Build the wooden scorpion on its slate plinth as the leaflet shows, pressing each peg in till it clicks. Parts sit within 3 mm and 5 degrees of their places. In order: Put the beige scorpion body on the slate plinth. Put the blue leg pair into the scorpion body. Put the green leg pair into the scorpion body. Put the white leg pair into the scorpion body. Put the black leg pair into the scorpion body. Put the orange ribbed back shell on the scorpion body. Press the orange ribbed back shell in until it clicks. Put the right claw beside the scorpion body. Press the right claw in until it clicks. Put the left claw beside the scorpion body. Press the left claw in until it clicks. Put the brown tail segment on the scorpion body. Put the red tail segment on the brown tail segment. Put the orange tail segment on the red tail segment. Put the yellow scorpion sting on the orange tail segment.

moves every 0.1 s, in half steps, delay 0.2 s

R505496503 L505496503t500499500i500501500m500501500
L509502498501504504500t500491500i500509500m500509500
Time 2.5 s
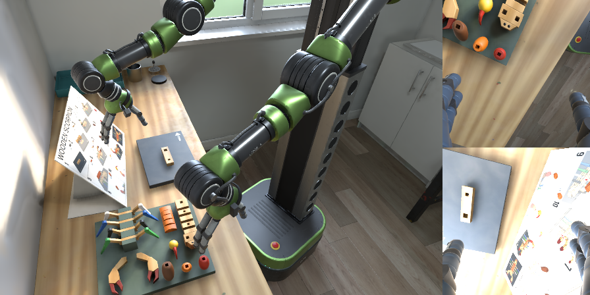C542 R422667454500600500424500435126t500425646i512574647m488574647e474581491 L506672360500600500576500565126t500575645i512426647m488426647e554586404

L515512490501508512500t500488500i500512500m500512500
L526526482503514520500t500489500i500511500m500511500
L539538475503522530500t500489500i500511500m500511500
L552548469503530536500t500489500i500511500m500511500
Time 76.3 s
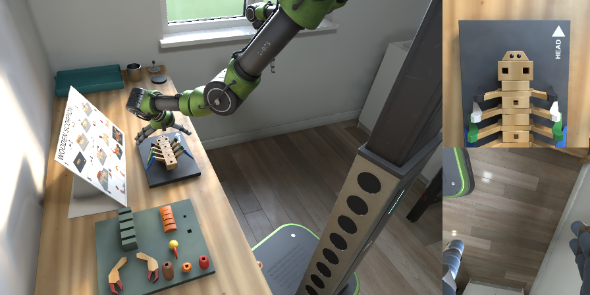C542 R554667590500600500436500577126t500425646i512574647m488574647e590580538 L449696480492597524596501528126t500601628i512398629m488399630e509609424

L492480415496584534500
L477498409494594541500
L480508404490600539500
L493510397483604531500
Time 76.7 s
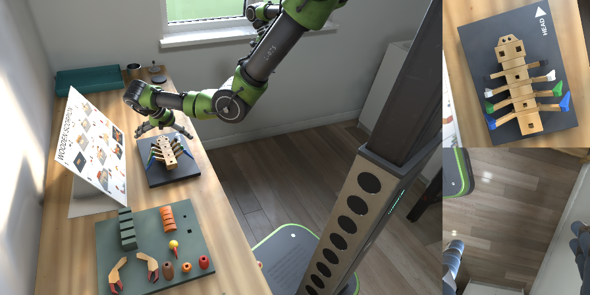C542 R554667590500600500436500577126t500425646i512574647m488574647e590580538 L450688470492596525599510496126t500601628i512398629m488399630e514613420

L509510389479606522500
L528504379473606511500
L543500373469604499500
L562494365466600489500
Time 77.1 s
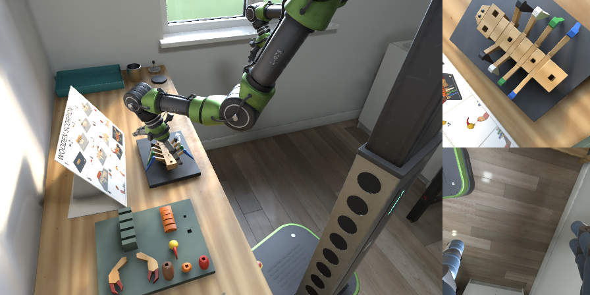C542 R554667590500600500436500577126t500425646i512574647m488574647e590580538 L448689456487596526583525449126t500601628i512398629m488399630e520616416

L574490364467596480500
L564492371472596484500
L547496382480598490500
L525502392489602499500
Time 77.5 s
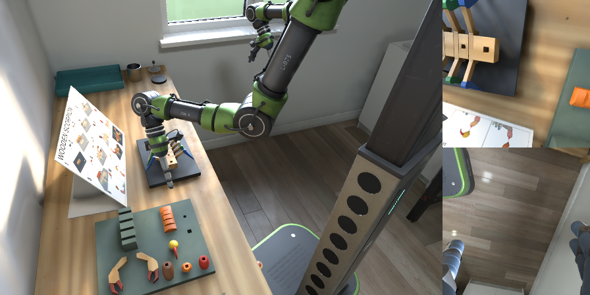C542 R554667590500600500436500577126t500425646i512574647m488574647e590580538 L456689433502599513534512407126t500601628i512398629m488399630e529619411

L510504403494608505500
L504506411499610508500
L503508419502612509500
L503512429503608510500
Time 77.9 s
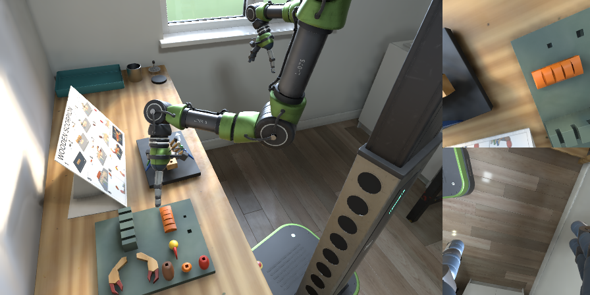C542 R554667590500600500436500577126t500425646i512574647m488574647e590580538 L462689415509600502480504402126t500601628i512398629m488399630e543621406

L504516436505604509500
L507520447505592509500
L508524458505578509500
L507532469503554508500
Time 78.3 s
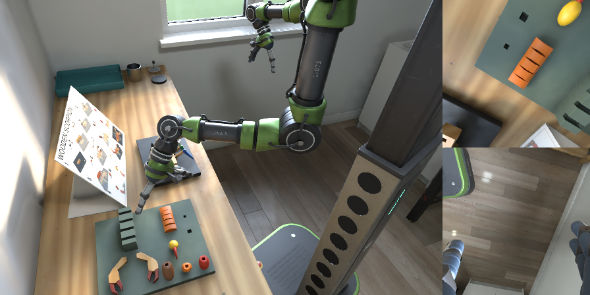C542 R554667590500600500436500577126t500425646i512574647m488574647e590580538 L462691404506600500432505427126t500601628i512398629m488399630e556622403

L505534481502534506500
L504528489
L503516495501508502500
hold
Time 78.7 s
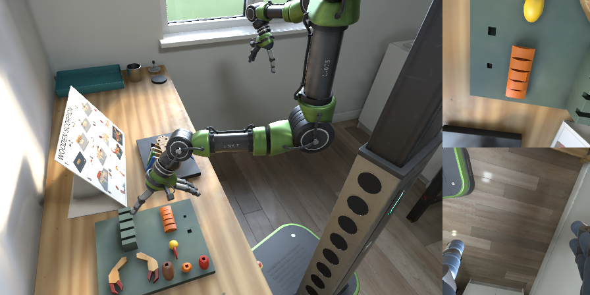C542 R554667590500600500436500577126t500425646i512574647m488574647e590580538 L463696397503600501408503462126t500601628i512398629m488399630e562621404

L500500497
hold
hold
L502502499t500491507i500509506m500510506
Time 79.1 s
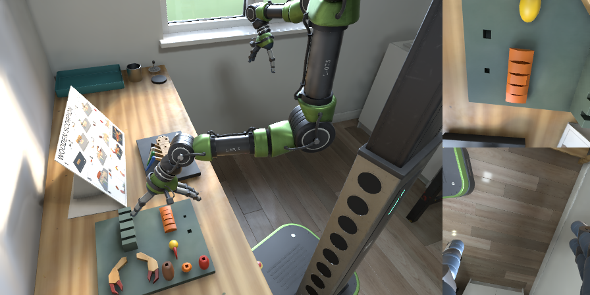C542 R554667590500600500436500577126t500425646i512574647m488574647e590580538 L463698397502600502406503465126t500601628i512398629m488399630e562621404

L500506500t500487509i500513508m500513508
L500510500i500513508m500513508
L499512498t500492505i500511507m500511507
L500512497498500501500t500488508i500512508m500512508
L502512499t500489507i500512507m500511507
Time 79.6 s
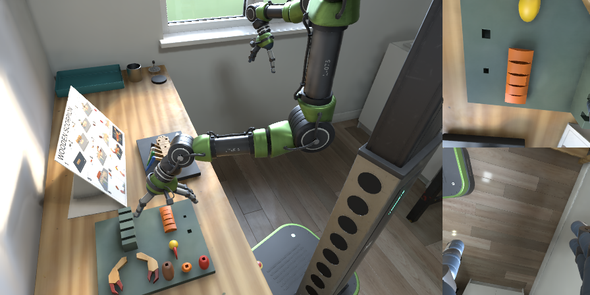C542 R554667590500600500436500577126t500425646i512574647m488574647e590580538 L463699397502600501406503465126t500590636i512409636m488411637e562621404

L502512499t500488507i500512507m500511506
L502512499500502500500t500488503i500511504m500511503
L500512497t500488501i500510502m500511501
L500512497t500488500i500512501m500513501
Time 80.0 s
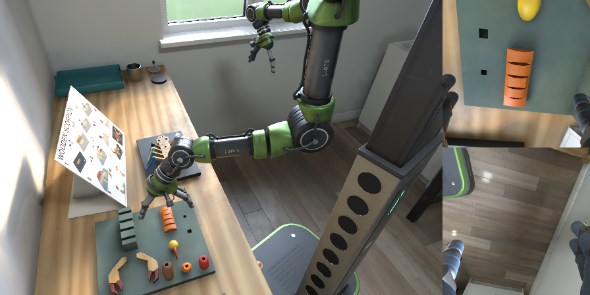C542 R554667590500600500436500577126t500425646i512574647m488574647e590580538 L463701397502600501406502465126t500578644i512423644m488423645e561621404

L502510499t500489500i500512500m500512500
L502510499t500488500i500511500m500512500
L502510499t500488500i500511500m500512500
L502512499t500488500i500511500m500512500
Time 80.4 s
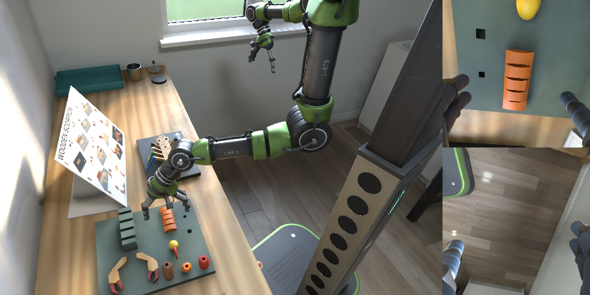C542 R554667590500600500436500577126t500425646i512574647m488574647e590580538 L463703397502600501406502466107t500562646i512438647m488439647e561621404

L502512499t500488500i500511500m500512500
L502512499t500488500i500511500m500512500
L502512499t500488500i500512500m500512500
L500510497t500489500i500512500m500511500
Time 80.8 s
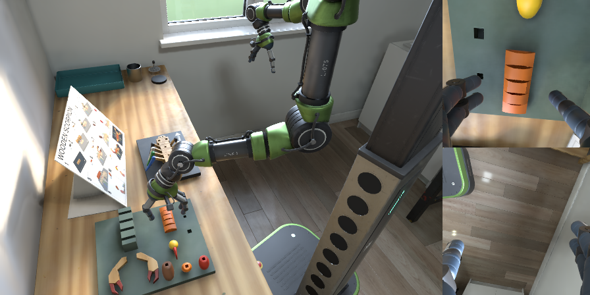C542 R554667590500600500436500577126t500425646i512574647m488574647e590580538 L463705397502600501406502466078t500547646i512451647m488454647e560621404

L500510497t500495500i500511500m500505500
L502512499t500496500i500505500m500504500
L502512499t500497500
L502512499t500489498i500506499m500508499
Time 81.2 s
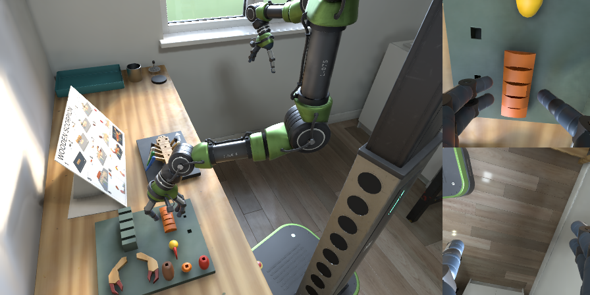C542 R554667590500600500436500577126t500425646i512574647m488574647e590580538 L462707397502600501406502466052t500535646i512465647m488466647e559621404

L500514500t500499500i500502500m500501500
L502516499t500502500
hold
L502506499m500499500
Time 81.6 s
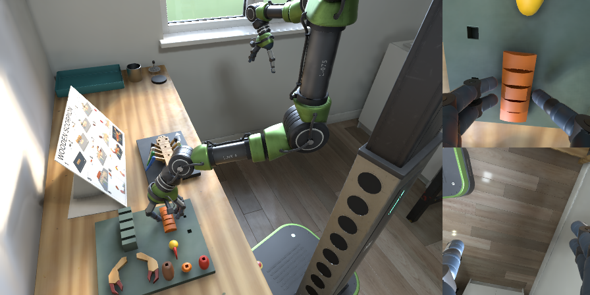C542 R554667590500600500436500577126t500425646i512574647m488574647e590580538 L462709397502600501406502466040t500528645i512470646m488471646e559621404

Lt500502500
hold
Lt500503501
hold
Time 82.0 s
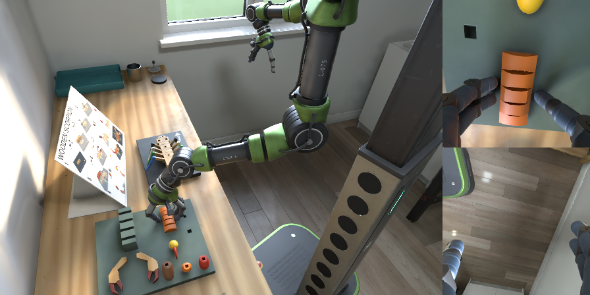C542 R554667590500600500436500577126t500425646i512574647m488574647e590580538 L462710397502600501406502466045t500531645i512469647m488469647e558621404

Lt500496501i500505500m500505500
hold
Lt500495500i500505500m500505500
Lt500494500i500505500m500505500
Li500501500m500501500
Lt500495500m500499500
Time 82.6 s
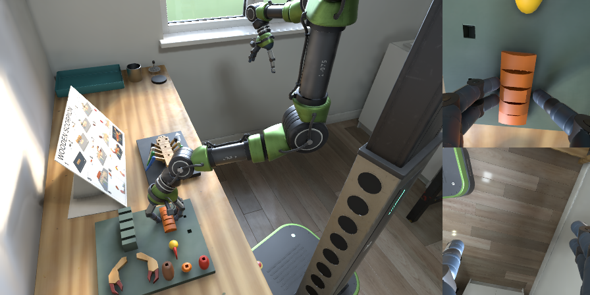C542 R554667590500600500436500577126t500425646i512574647m488574647e590579538 L462710397501600501406502466039t500529646i512473647m488472647e558621404

Lt500499500i500502500m500501500
Lt500495499i500506499m500505499
Lt500491497i500509498m500509498
Lt500489496i500511497m500510497
Lm500509498
Lt500489497m500509498
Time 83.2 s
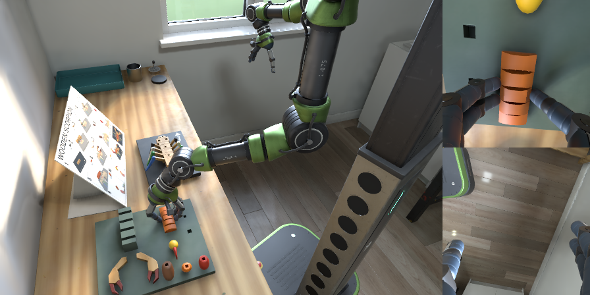C542 R554667590500600500436500577126t500425646i512574647m488574647e590580538 L462710397501600501406502466033t500525645i512474647m488474647e558621404

L503494498
L503480498
L503462500500496500500
L500446503500490500500
L499440511500474500500
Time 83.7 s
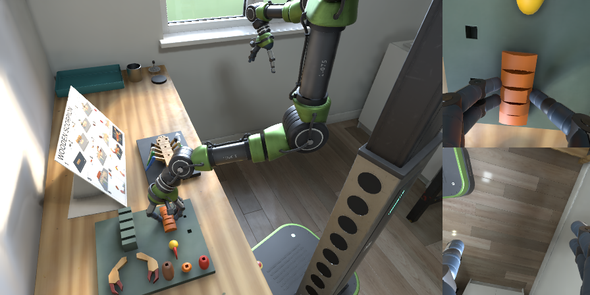C542 R554667590500600500436500577126t500425646i512574647m488574647e590580538 L462709397502600501406502466033t500525645i512475647m488475646e558621404

L494440522500456500500
L493446533500434500500
L491454540500416500500
L491460550500404500500
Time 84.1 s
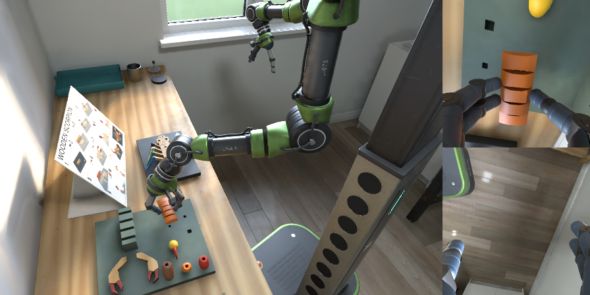C542 R554667590500600500436500577126t500425646i512574647m488574647e590580538 L462700399502600501413502451033t500525645i512475647m488475646e560621403

L493466556500394500500
L495470565500390500500
L499476570500388500500
L501478576499386498500
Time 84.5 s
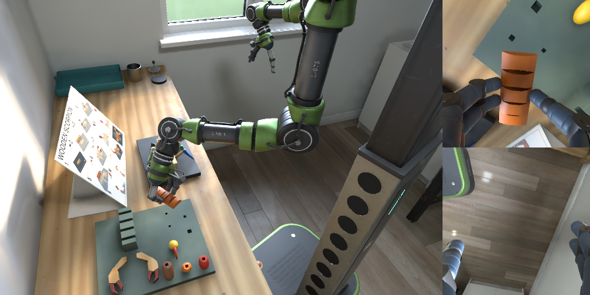C542 R554667590500600500436500577126t500425646i512574647m488574647e590580538 L461694407501600503450503414033t500525645i512475647m488475646e554622403

L502480580499386498500
L486482589505390503500
L458488602515400516500
L435492612524404524500
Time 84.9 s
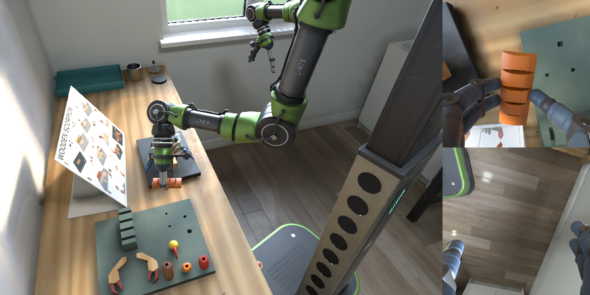C542 R554667590500600500436500577126t500425646i512574647m488574647e590580538 L460690420498600502511502401033t500525645i512475647m488475646e542621406

L432494617528404526500
L440492615530402519500
L457490610530398512500
L473488602528396501500
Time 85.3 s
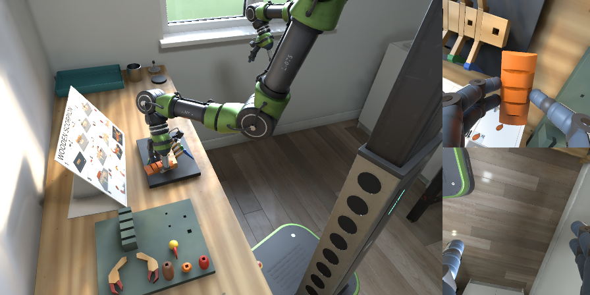C542 R554667590500600500436500577126t500425646i512574647m488574647e590580538 L450689438482598508560518422033t500525645i512475647m488475646e530619412

L493488595523394490500
L512488587516394478500
L530490581510396467500
L538500572503402462500
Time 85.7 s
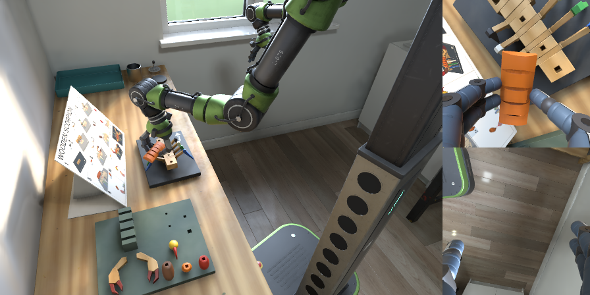C542 R554667590500600500436500577126t500425646i512574647m488574647e590580538 L446688455475597508592526471033t500525645i512475647m488475646e521616417

L536518566499410463500
L526534553498430471500
L516544533499454483500
L508538517
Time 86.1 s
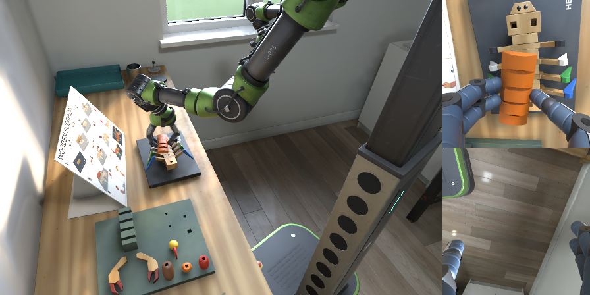C542 R554667590500600500436500577126t500425646i512574647m488574647e590580538 L451689466492600499597508524033t500525645i512475647m488475646e514613422

L504524505
hold
hold
hold
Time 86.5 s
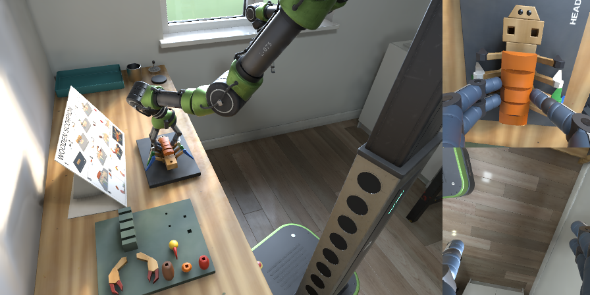C542 R554667590500600500436500577126t500425646i512574647m488574647e590580538 L452695470498600498593503537033t500525645i512475647m488475646e510610425

hold
L504506499
L506512498499500498500
L506514498
L504514499
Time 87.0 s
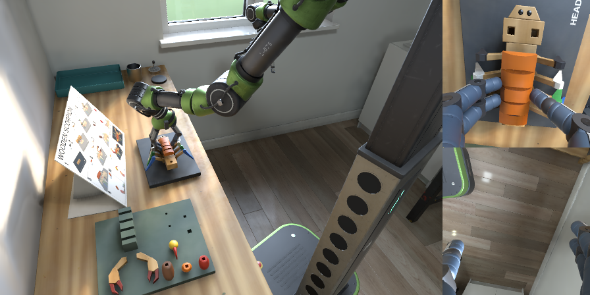C542 R554667590500600500436500577126t500425646i512574647m488574647e590580538 L452695470497600499593503537033t500525645i512475647m488475646e510610425

L503514500
L503514500
hold
L502504499
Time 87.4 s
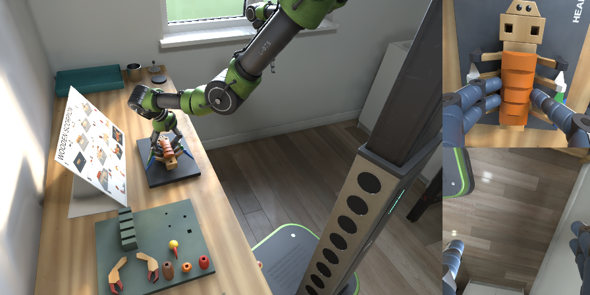C542 R554667590500600500436500577126t500425646i512574647m488574647e590580538 L453698469498600498593502537033t500525645i512475647m488475646e509609426

hold
hold
hold
Lt500492498i500508498m500507498
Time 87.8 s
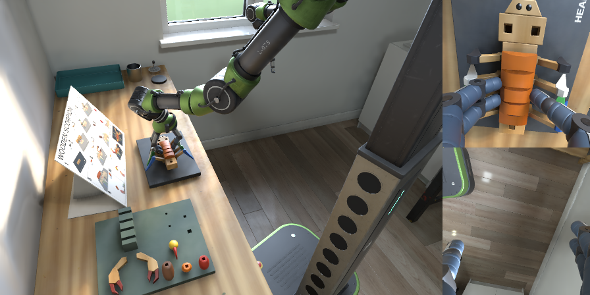C542 R554667590500600500436500577126t500425646i512574647m488574647e590580538 L453699470498600498593502537033t500525645i512475647m488475646e508608426

Lt500497500i500503500m500502500
Lt500501500i500499500m500499500
Lt500502500i500498500m500498500
Lt500503500i500496500m500497500
Lt500504500i500495500m500496500
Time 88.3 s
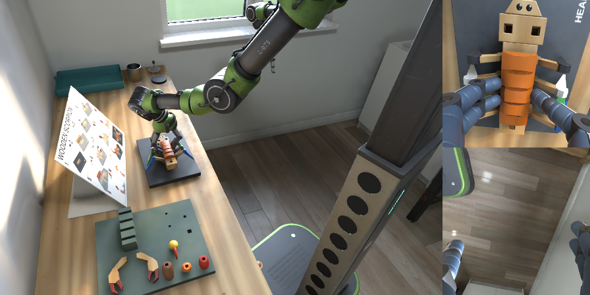C542 R554667590500600500436500577126t500425646i512574647m488574647e590580538 L453699470498600498593502537035t500526645i512474647m488474647e508608426

Lt500505500i500494500m500494500
Li500493500m500494500
Lm500494500
Li500493501m500494501
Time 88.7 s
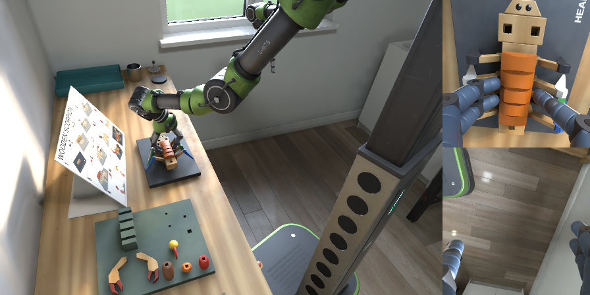C542 R554667590500600500436500577126t500425646i512574647m488574647e590580538 L453699470498600498593502537041t500530645i512472646m488471646e508608426

L500498497t500501500i500493501
L499480496m500494501
L495464494500500503500t500501500i500493501
L487458493497500510500
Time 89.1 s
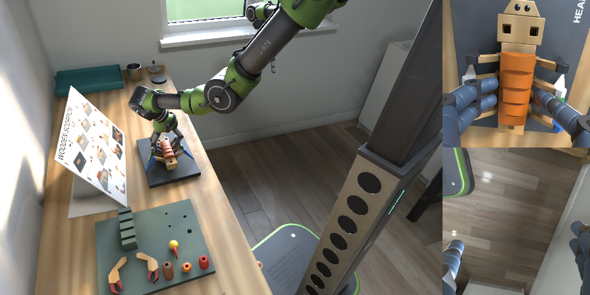C542 R554667590500600500436500577126t500425646i512574647m488574647e590580538 L453699470498600498593503537046t500532645i512470646m488469646e508609426

L483464491494500518500i500501500m500502500
L477472487490498526500i500504500m500504500
L473478488489498529500
L476490488490500526500
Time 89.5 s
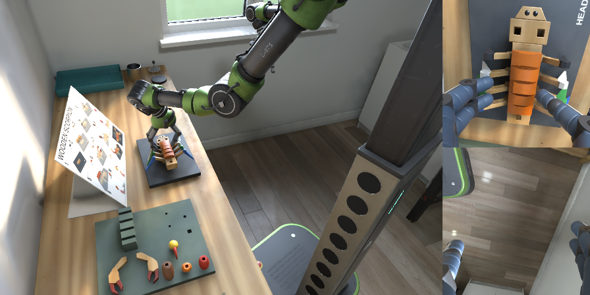C542 R554667590500600500436500577126t500425646i512574647m488574647e590580538 L451693469492600496592509537051t500533645i512465647m488465647e511611424

L480502490492500519500
L489514493496500511500
L496518495
L500520497
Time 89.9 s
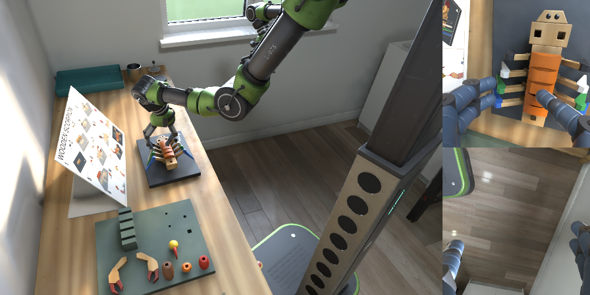C542 R554667590500600500436500577126t500425646i512574647m488574647e590580538 L446692467479597491590523537048t500533645i512468647m488468647e515613424

L500522497
L500528497t500501501
L498532497
Lt500504503
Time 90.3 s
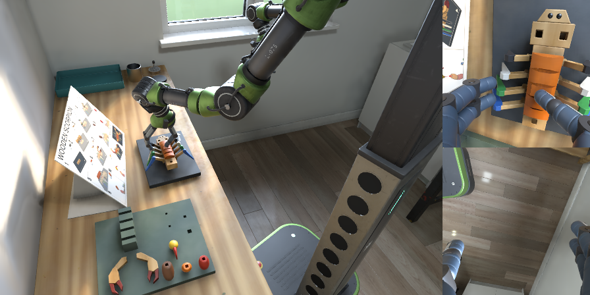C542 R555666590500600500436500577126t500425646i512574647m488574647e590580538 L446693467478597491590523537046t500531644i512468647m488468647e515612424

hold
L493528495t500507504
Lt500508504
Lt500509504
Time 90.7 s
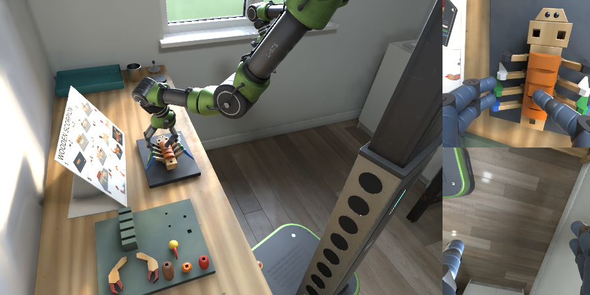C542 R555666590500600500436500577126t500425646i512574647m488574647e590579538 L447694467480598492590522537043t500528644i512468647m488468647e513611424

Lt500510504
L495522494t500503502i500501500m500502500
L496508495t500498500i500504499m500504499
L496490488498494507500t500493499i500507498m500507498
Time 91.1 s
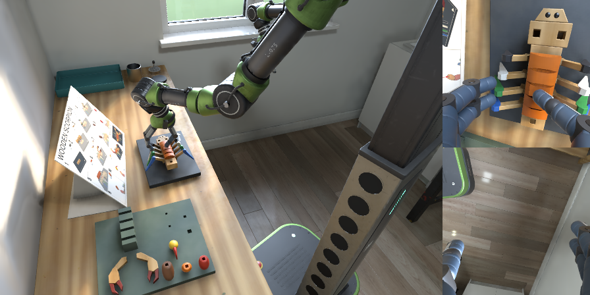C542 R555666590500600500436500577126t500425646i512574647m488574647e590579538 L447694467480598492591521536044t500529644i512468647m488468647e513611425

L494468479498490507500t500490498i500509498m500509498
L497454457500476503500t500491498i500507499m500507499
L502454425500456500500t500506502i500498501m500498501
L507468398503440498500
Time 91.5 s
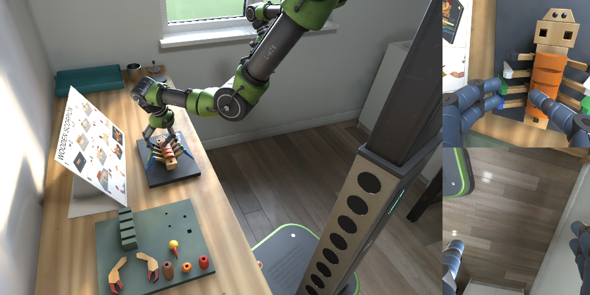C542 R554667591500600500436500577126t500425646i512574647m488574647e590580538 L445692466479597490589523539029t500522643i512475645m488476645e515613423

L504484382503430498500
L502496376503426498500i500498501
L499504376503426498500
L499508376505426496500
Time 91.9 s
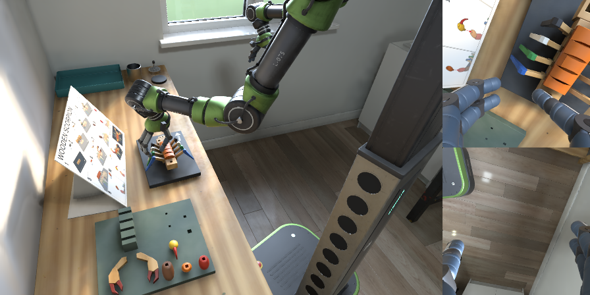C542 R554666590500600500436500577126t500425646i512574647m488574647e590580537 L446687449484598486572521566039t500529645i512473646m488473646e521616416

L499508376505424496500
L501508375505424496500
L503506374504424499500
L503506374504426499500
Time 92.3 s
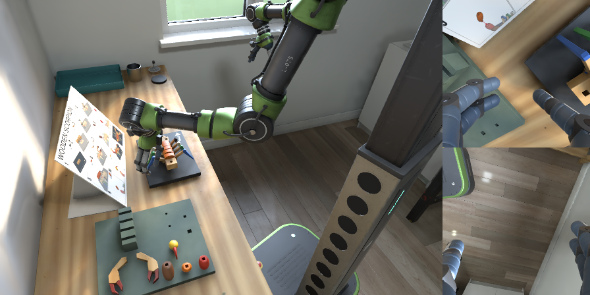C542 R554667590500600500436500577126t500425646i512574647m488574647e590580538 L445688429493598483538518591040t500529645i512472647m488473646e527619408

L501506372506426501500
L501508375506426501500
L500508373504424502500
L503508374504424502500
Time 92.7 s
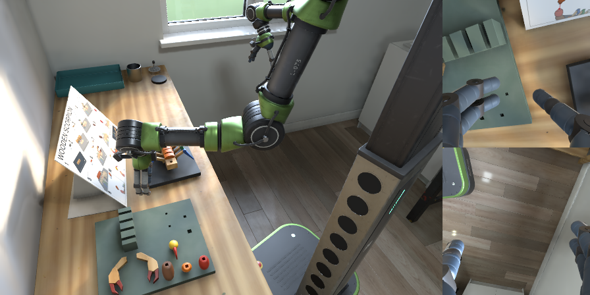C542 R554666590500600500436500577126t500425646i512574647m488574647e590580538 L445689409501599486497514599040t500529645i512472647m488473646e531620403

L503508374504424502500
L503508374502426503500
L503508374502426503500
L503506374502426506500
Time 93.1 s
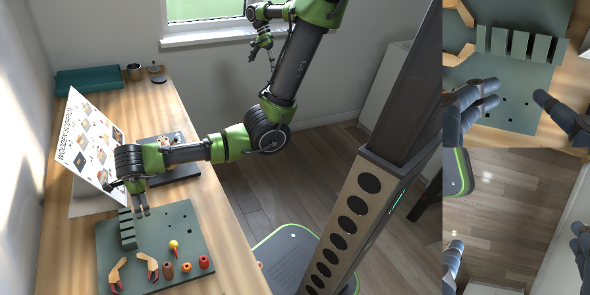C542 R554666590500600500436500577126t500425646i512574647m488574647e590580538 L445691388506599490456511589040t500529645i512472647m488473646e533620399

L503506374502424506500
L504506372502424506500
L504508372501424504500
L503506374501426504500
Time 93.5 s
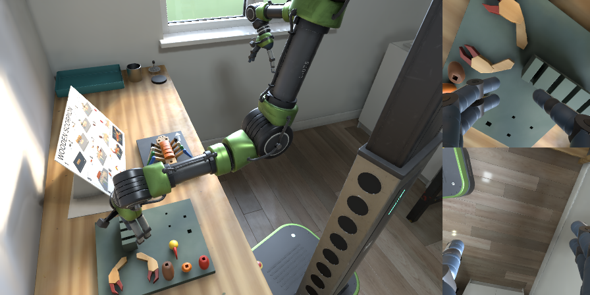C542 R554666590500600500436500577126t500425646i512574647m488574647e590580538 L445692368507600495423508563040t500529645i512472647m488473646e533620396

L503508374499426506500
L503506374501426507500
L503506374498424507500
L502506376498426507500
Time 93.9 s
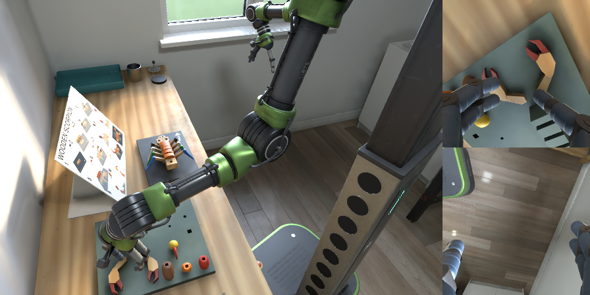C542 R554666590500600500436500577126t500425646i512574647m488574647e590580538 L445693347505600499403505525040t500529645i512472647m488473646e530619390

L503506381498430507500
L503504396498438507500
L503504416498450504500
L503502442497464502500
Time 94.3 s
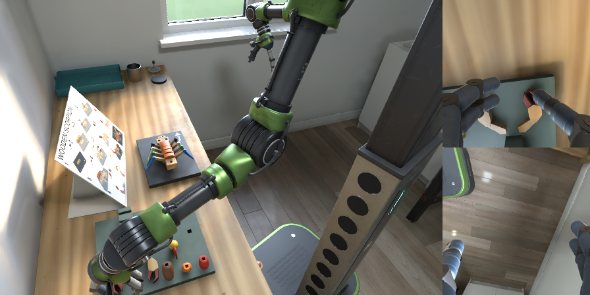C542 R554666590500600500436500577126t500425646i512574647m488574647e590580538 L445695327502600501401502484040t500529645i512472647m488473646e526616384

hold
hold
hold
L502498499
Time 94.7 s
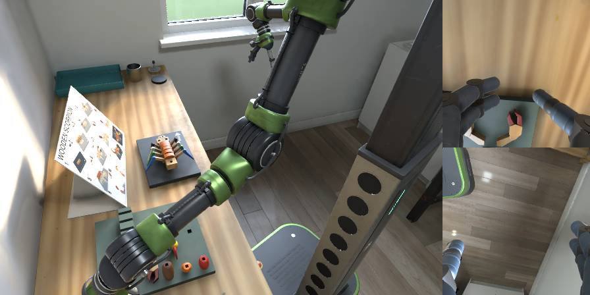C542 R554666590500600500436500577126t500425646i512574647m488574647e590579538 L445696318500600500406500465040t500529645i512472647m488473646e524614379

hold
B501500500
B507498500
B518494500
B530491499
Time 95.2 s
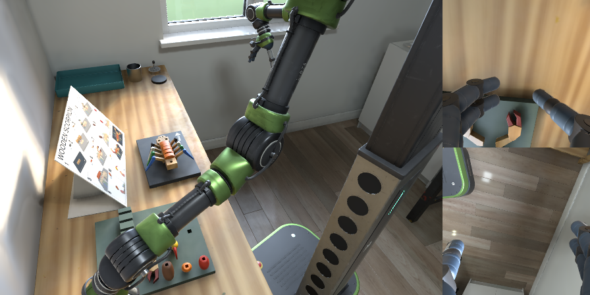C542 R554666590500600500436500577126t500425646i512574647m488574647e590579538 L445696318500600500406500465040t500529645i512472647m488473646e523614379

B540488499
B544487499
B543487500
B538489500
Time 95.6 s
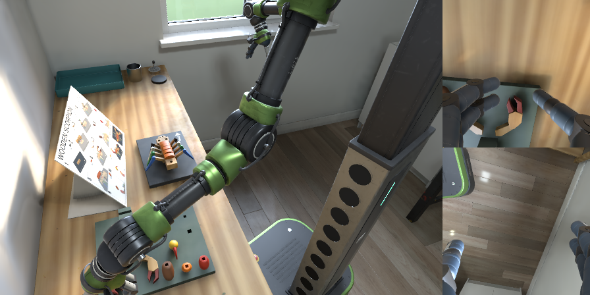C542 R550666600500600501437500577126t500425646i512574647m488574647e585579549 L441696328500600500406500465040t500529645i512472647m488473646e519615391

B528491500
B515495499
hold
hold
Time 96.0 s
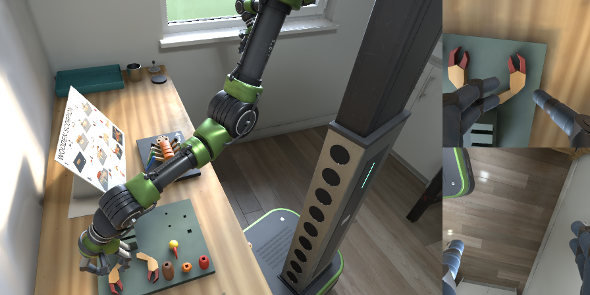C542 R542667619500600499437501577126t500425646i512574647m488574647e579580565 L433695346501600499406500465040t500529645i512472647m488473646e512614406

hold
hold
hold
hold
